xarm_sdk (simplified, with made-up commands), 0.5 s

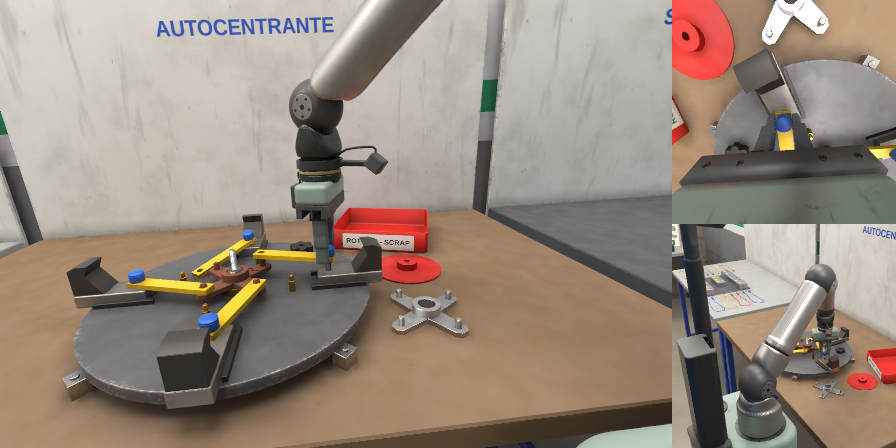R 491 312 85, 0 0 -100, -94 33 0, 22. Camera -4 332 287, 95 -8 -30, -9 -99 -5
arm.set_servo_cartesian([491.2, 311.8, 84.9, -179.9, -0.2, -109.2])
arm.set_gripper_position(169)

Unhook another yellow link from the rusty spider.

arm.set_servo_cartesian([491.4, 311.9, 82.8, -180.1, -1.3, -122.9])
arm.set_gripper_position(0)
